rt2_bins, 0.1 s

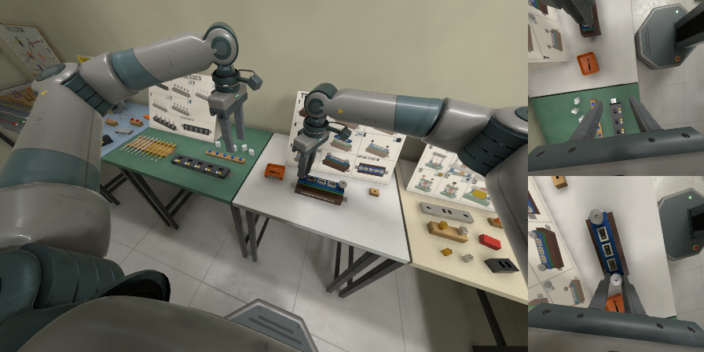R 602 49 866, 0 1 -100, -90 43 0, 26. L 545 281 978, 0 0 -100, -100 1 0, 63. Camera 132 30 1319, 64 24 -73, 35 -94 0

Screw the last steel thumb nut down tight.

0 128 128 128 129 129 85 229 128 128 128 128 128 128 130
